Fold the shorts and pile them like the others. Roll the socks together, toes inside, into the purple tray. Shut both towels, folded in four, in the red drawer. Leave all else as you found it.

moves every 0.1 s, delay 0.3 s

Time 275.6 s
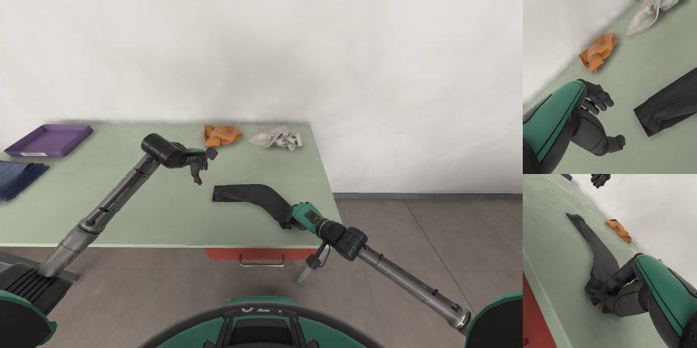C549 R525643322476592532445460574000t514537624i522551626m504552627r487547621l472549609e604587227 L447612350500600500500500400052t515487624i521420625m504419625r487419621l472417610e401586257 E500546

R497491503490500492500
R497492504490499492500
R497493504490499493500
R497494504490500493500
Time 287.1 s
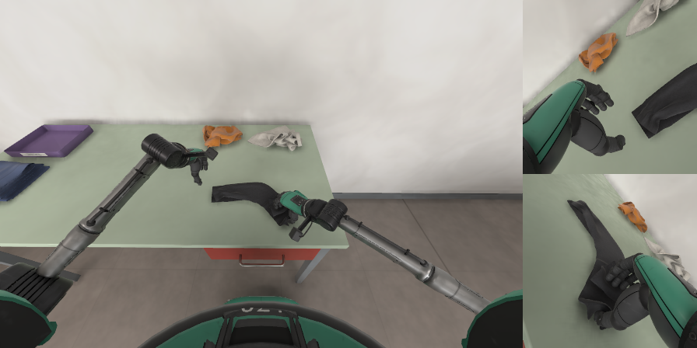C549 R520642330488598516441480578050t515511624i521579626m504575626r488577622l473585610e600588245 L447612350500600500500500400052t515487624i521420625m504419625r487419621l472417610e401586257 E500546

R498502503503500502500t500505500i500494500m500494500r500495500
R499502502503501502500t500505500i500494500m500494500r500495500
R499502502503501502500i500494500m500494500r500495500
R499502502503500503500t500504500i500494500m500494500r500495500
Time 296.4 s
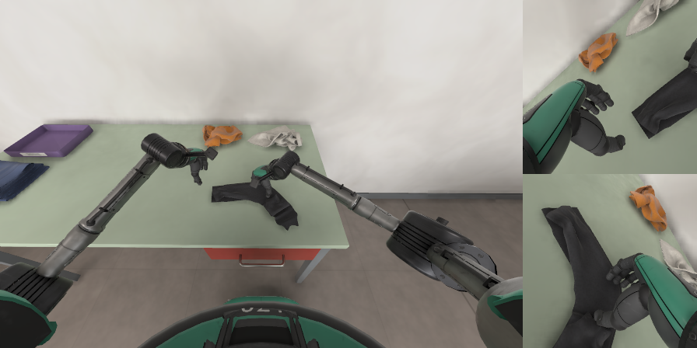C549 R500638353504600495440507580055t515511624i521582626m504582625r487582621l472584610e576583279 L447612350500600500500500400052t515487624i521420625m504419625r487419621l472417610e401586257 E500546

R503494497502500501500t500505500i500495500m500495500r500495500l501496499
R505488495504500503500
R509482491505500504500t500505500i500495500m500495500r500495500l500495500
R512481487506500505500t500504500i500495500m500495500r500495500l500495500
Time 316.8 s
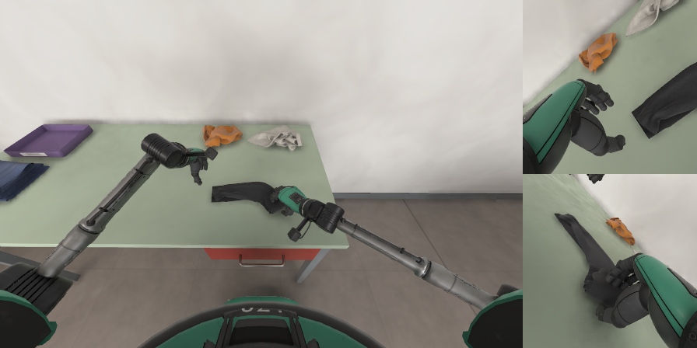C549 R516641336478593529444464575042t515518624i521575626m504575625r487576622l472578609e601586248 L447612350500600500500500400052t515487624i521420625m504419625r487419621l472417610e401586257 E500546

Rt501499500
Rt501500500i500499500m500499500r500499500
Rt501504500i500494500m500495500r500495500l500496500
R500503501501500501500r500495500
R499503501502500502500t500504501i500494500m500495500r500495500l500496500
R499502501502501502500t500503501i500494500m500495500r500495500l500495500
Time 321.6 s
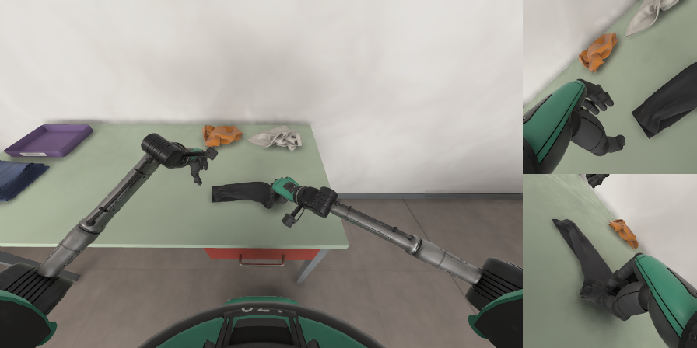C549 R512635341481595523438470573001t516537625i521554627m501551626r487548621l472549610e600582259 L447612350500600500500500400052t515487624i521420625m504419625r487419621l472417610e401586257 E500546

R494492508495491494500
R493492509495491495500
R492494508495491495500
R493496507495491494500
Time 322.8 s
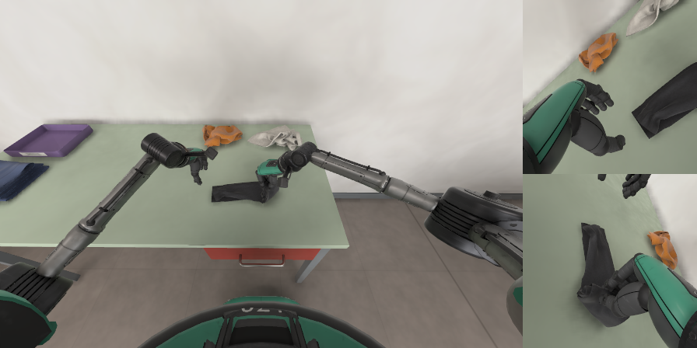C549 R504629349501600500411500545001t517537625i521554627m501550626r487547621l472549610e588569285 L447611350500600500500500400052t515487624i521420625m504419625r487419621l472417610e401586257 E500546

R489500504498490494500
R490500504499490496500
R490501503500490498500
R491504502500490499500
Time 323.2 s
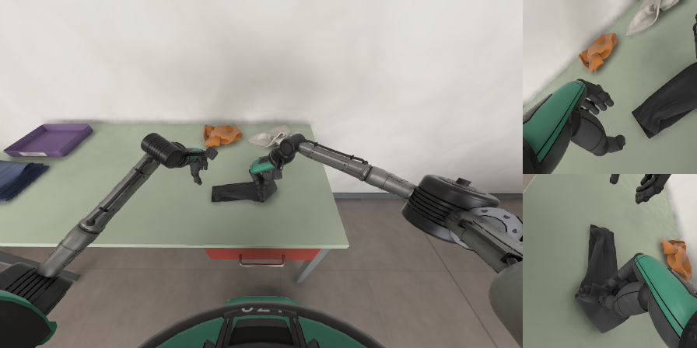C549 R500628351508600497406508534001t517537625i521554627m501550626r487547621l472549610e579567290 L447611350500600500500500400052t515487624i521420625m504419625r487419621l472417610e401586257 E500546

R491507502500491500500
R491508502500491500500
R492508501500492500500
R494506500500493500500
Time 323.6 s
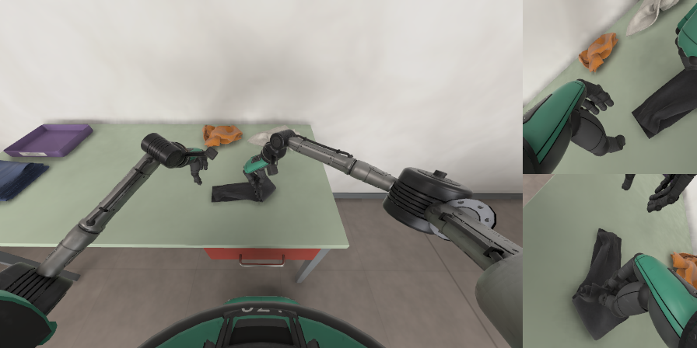C549 R495629353514599498403514518000t518537625i521554627m502550626r487547621l472549610e571566293 L447611350500600500500500400052t515487624i521420625m504419625r487419621l472417610e401586257 E500546

R496505500500495500500
R497503500500497500500
hold
hold
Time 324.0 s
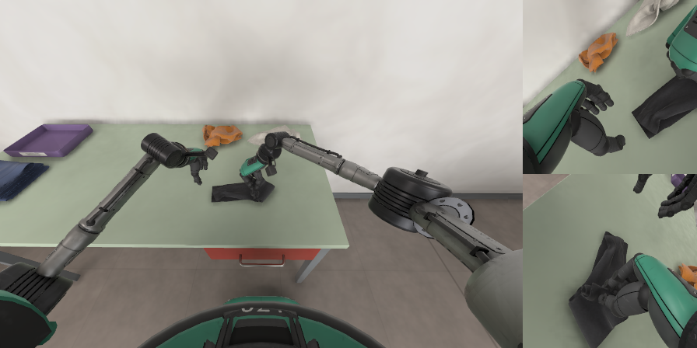C549 R492633353514599499401514507000t518537625i521554627m502549626r487547621l472549610e564567294 L447611350500600500500500400052t515487624i521420625m504419625r487419621l472417610e401586257 E500546

hold
R502501500
R503503500500499500500
R503505500500498500500
R503505500500498500500
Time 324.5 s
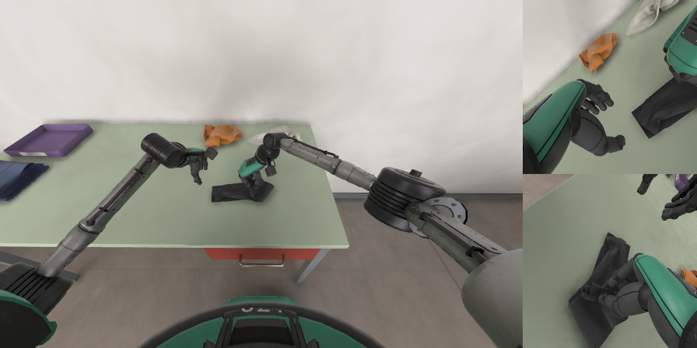C549 R491634353514599499401514504000t518537625i521554627m502549625r487547621l472549610e563567294 L447611350500600500500500400052t515487624i521420625m504419625r487419621l472417610e401586257 E500546

R503504500500498500500
R503504500
hold
hold
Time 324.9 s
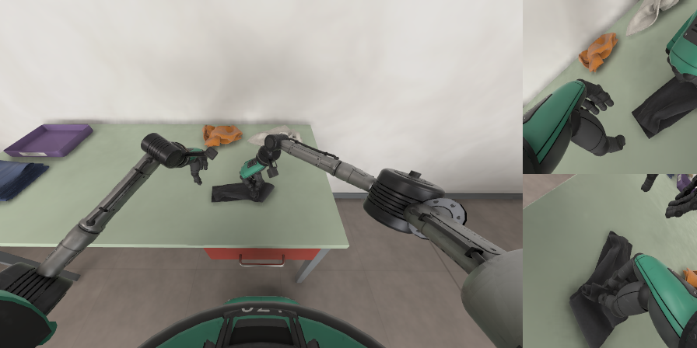C549 R492635354514599499401514502000t518537625i521554627m502549625r487547621l472549610e563568294 L447611350500600500500500400052t515487624i521420625m504419625r487419621l472417610e401586257 E500546

hold
R501501500
R501503500
hold
hold
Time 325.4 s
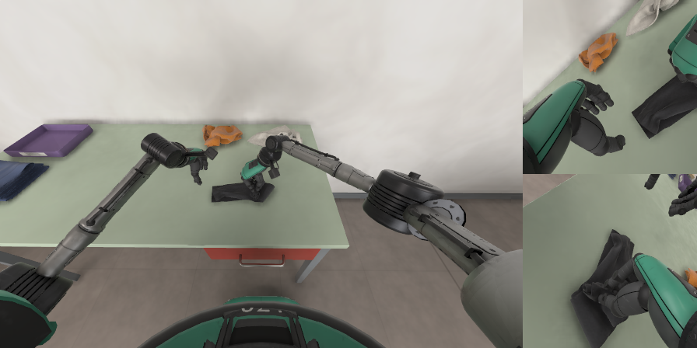C549 R493636354513599500401513501000t518537625i521554627m502549625r487547621l472549610e563568294 L447611350500600500500500400052t515487624i521420625m504419625r487419621l472417610e401586257 E500546

hold
R500502499
R500503500
R500503500
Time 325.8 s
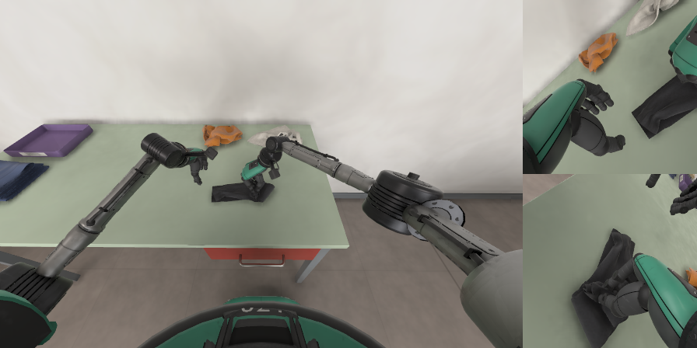C549 R493637354513599500401513501000t518537625i521554627m502549625r487547621l472549610e562569294 L447611350500600500500500400052t515487624i521420625m504419625r487419621l472417610e401586257 E500546

hold
hold
hold
R500501500
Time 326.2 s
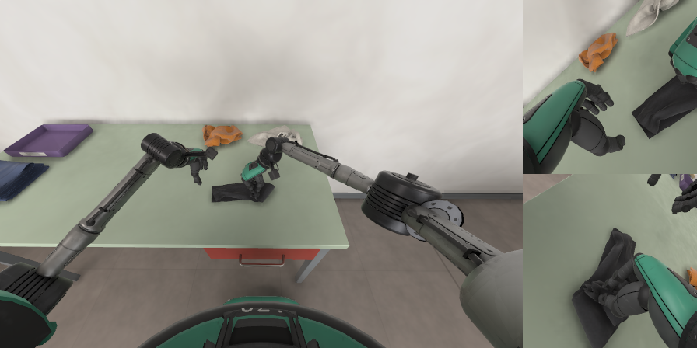C549 R493638354513599500401513501000t518537625i521554627m502549625r487547621l472549610e562569294 L447611350500600500500500400052t515487624i521420625m504419625r487419621l472417610e401586257 E500546

R500503500
hold
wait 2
Rt503544475
R500500499500499503500t502537480i497475488m503492494r500503501l499503500
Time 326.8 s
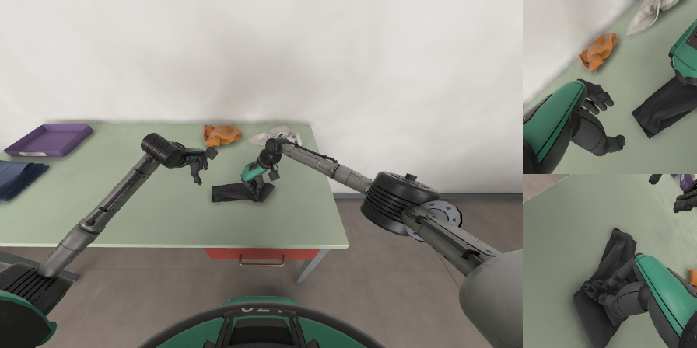C549 R493639354513599500401513501000t518537625i521554627m502549625r487547621l472549610e561569293 L447611350500600500500500400052t515487624i521420625m504419625r487419621l472417610e401586257 E500546

R499500500500499506500t498512494i500498498m502508499r499513502l497515502
R499500500500500506500t497485500i500519499m501522501r499529502l499527501
R498499500500500505500t496475500i499524498m501526500r499528500l502527499
R497499499500500504500t497471501i499524498m501521500r501517498
R497499500500500504500t499486500i499511499r501508498l502509498
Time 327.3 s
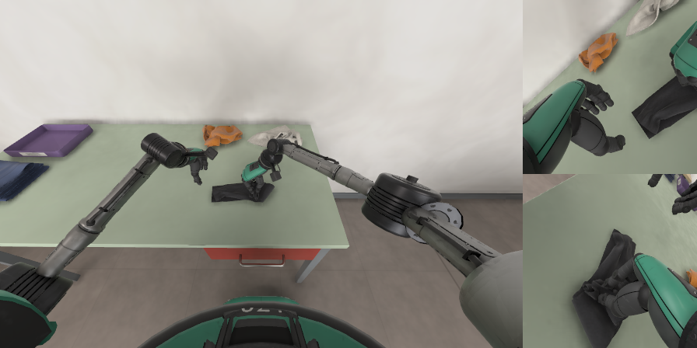C549 R493639353509600500400509500002t519538624i522556627m503553625r487552622l470554610e562570293 L447611350500600500500500400052t515487624i521420625m504419625r487419621l472417610e401586257 E500546

R497499500500500503500t500497500i500502500r501503499
R497499500500500503500
R497499500
R497499500500500502500
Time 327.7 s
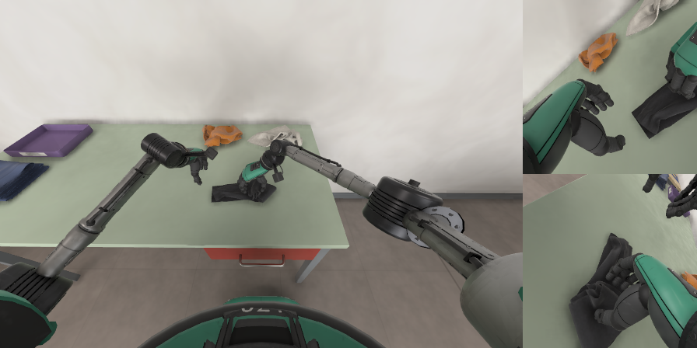C549 R492639353504600500400504500052t515513624i521581625m504579625r487578622l472580610e563571292 L447611350500600500500500400052t515487624i521420625m504419625r487419621l472417610e401586257 E500546

R497499500
R498500500500500502500
R498500500
R497500500500500501500
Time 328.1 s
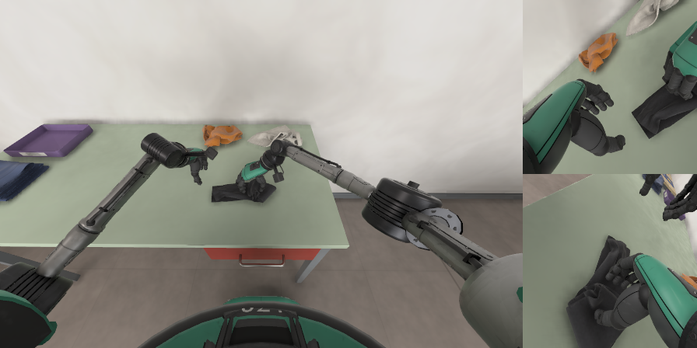C549 R490639354500600500400500500053t515513624i521580625m504581625r487581621l472583609e563572292 L447611350500600500500500400052t515487624i521420625m504419625r487419621l472417610e401586257 E500546

R497499500500500501500
R497499499
R497499499500500501500
R497500500
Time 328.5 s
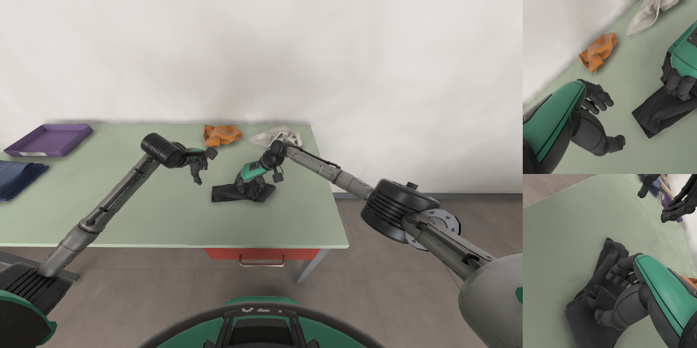C549 R489639354498600500400498500053t515513624i521580625m504581625r487581621l472583609e562572291 L447611350500600500500500400052t515487624i521420625m504419625r487419621l472417610e401586257 E500546

R497500500500500501500
R497499500
R498499500500500501500
hold
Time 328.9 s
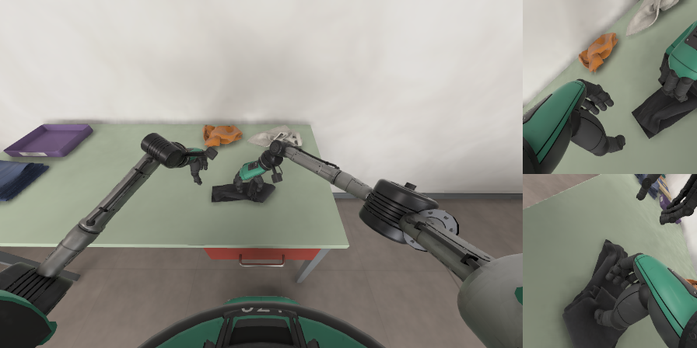C549 R488639354496600500400496500053t515513624i521580625m504581625r487581621l472583609e562573291 L447611350500600500500500400052t515487624i521420625m504419625r487419621l472417610e401586257 E500546

hold
hold
R499495500e503496502
R498491499500500501500e505495502
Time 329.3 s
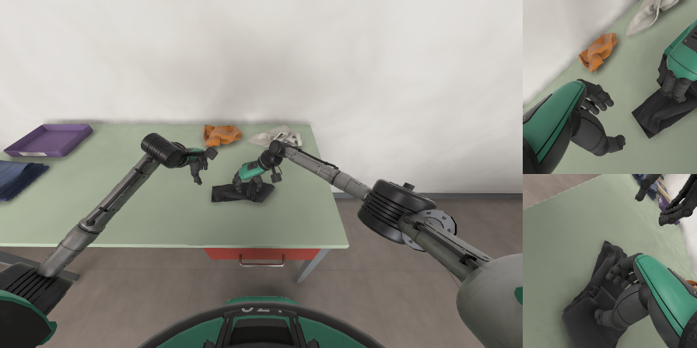C549 R487638354495600500400495500053t515513624i521580625m504581625r487581621l472583609e561573291 L447611350500600500500500400052t515487624i521420625m504419625r487419621l472417610e401586257 E500546

R498486500500500502500
R500484500500500503500
R503483500500500504500
R507484500500500506500
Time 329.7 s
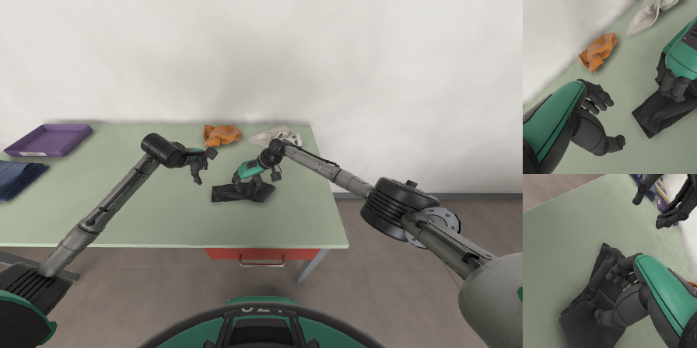C549 R486636353494600500400494500053t515513624i521580625m504581625r487581621l472583609e562572292 L447611350500600500500500400052t515487624i521420625m504419625r487419621l472417610e401586257 E500546

R513485500500500507500
R517486500500500507500
R519488499500500506500
R519490499500500506500
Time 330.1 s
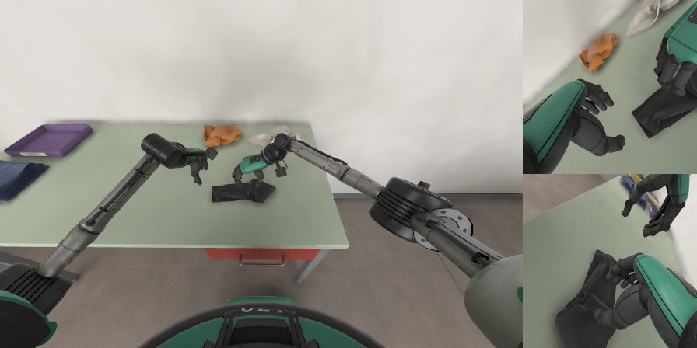C549 R488629354487599500401487500053t515513624i521580625m504581625r487581621l472583609e566571291 L447612350500600500500500400052t515487624i521420625m504419625r487419621l472417610e401586257 E500546

R517494500499500505500
R513497500499500503500
R507498500
hold
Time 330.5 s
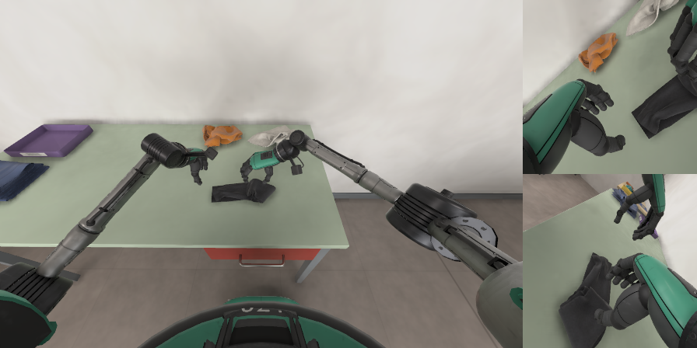C549 R495625353479598501402479500053t515513624i521580625m504581625r487581621l472583609e575573288 L447612350500600500500500400052t515487624i521420625m504419625r487419621l472417610e401586257 E500546

R500499500500500500500
hold
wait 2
R503500499500503501500 L495498499
R506501498501507502500 L488497497
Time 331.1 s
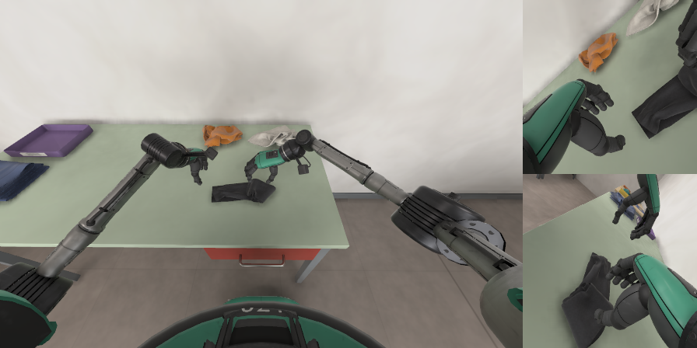C549 R498624354477597500403477500053t515513624i521580625m504581625r487581621l472583609e577573287 L447612350500600500500500400052t515487624i521420625m504419625r487419621l472417610e401586257 E500546

R510502497501511503500 L481495494
R512502496501513503500 L476494492
R513503496501515504500e525503482 L473493491
R511505496501516504500 L471494490
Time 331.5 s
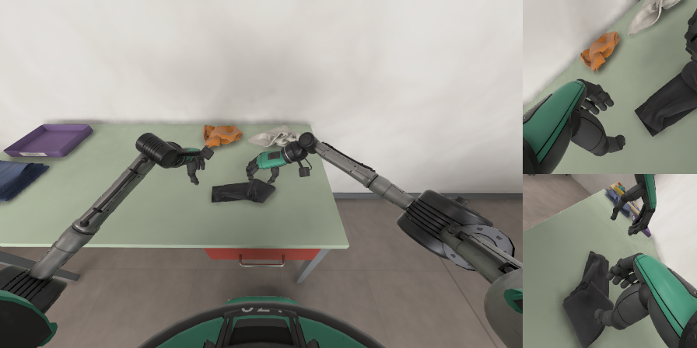C549 R499624353475597502403475507053t515513624i521580625m504581625r487581621l472583609e580574285 L444611349500600500500500400052t515487624i521420625m504419625r487419621l472417610e400586256 E500546

R509506496501517505500 L471494490
R508506497501516505500 L471495490
R505506498501514504500 L472495490
R503507499501511503500 L472495489
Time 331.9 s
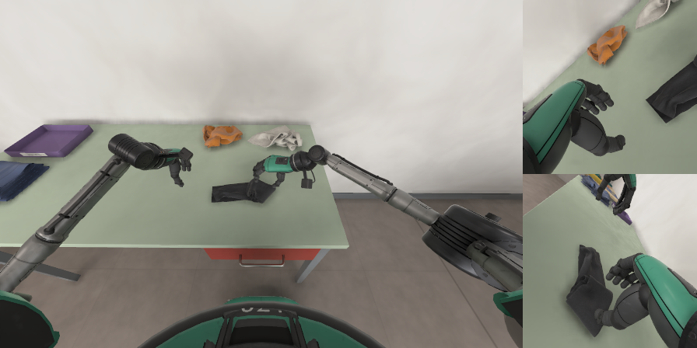C549 R504626352471595510409470527052t515513624i521580625m504581625r487581621l472583609e589576278 L433608346500600500500500400052t515487624i521420625m504419625r487419621l472417610e392582250 E500546

R501509499500507502500 L472495488
R500510500 L472496487
R499513500 L472496487
R499514500501500501500 L472497487
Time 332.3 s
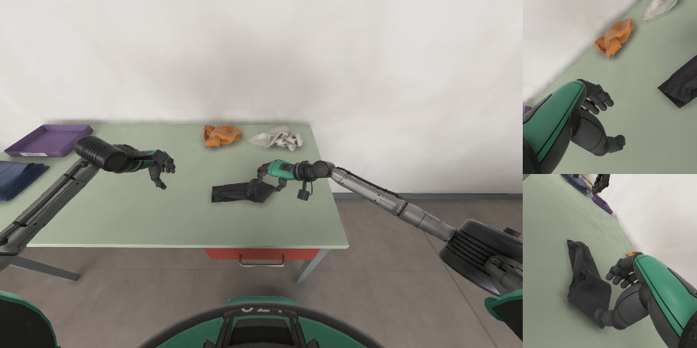C549 R506628352469594516416465542052t515513624i521580625m504581625r487581621l472583609e594578272 L422607342500600500500500400052t515487624i521420625m504419625r487419621l472417610e386577242 E500546

R499513501 L475497487
R499512501 L479497488
R499510501 L483498490
R498507500 L488499493
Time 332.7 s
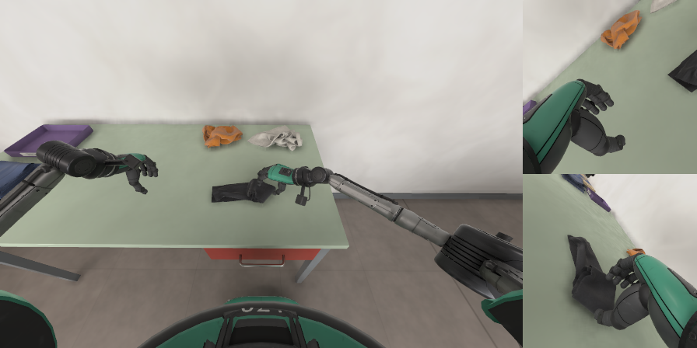C549 R506633352468593517418464544052t515513624i521580625m504581625r487581621l472583609e593580271 L411605336500600500500500400052t515487624i521420625m504419625r487419621l472417610e381571233 E500546

L493499497
R500501500
L500500500
hold
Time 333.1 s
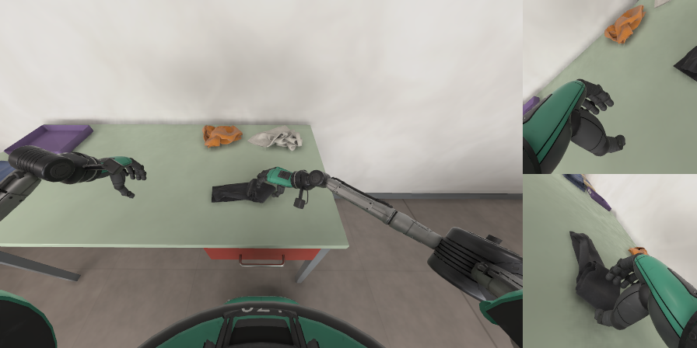C549 R505638352467593518418463544052t515513624i521580625m504581625r487581621l472583609e591582270 L403604332500600500500500400052t515487624i521420625m504419625r487419621l472417610e380569227 E500546

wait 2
R500502500
R499505501499500499500
R499506501499500498500
R499505501499500498500
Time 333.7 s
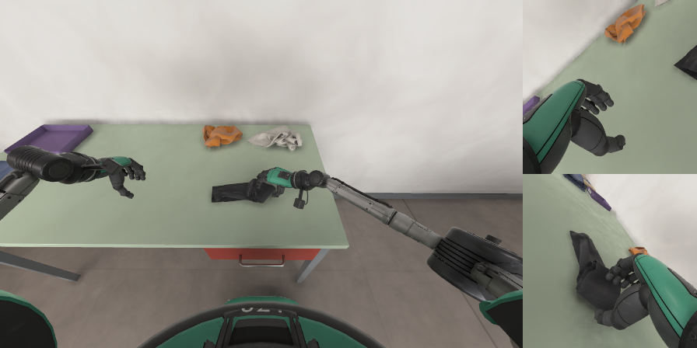C549 R505638352467593518418463544052t515513624i521580625m504581625r487581621l472583609e591582270 L403604332500600500500500400052t515487624i521420625m504419625r487419621l472417610e380569227 E500546

R498505500499500498500
R498505500499500498500
hold
R500504500
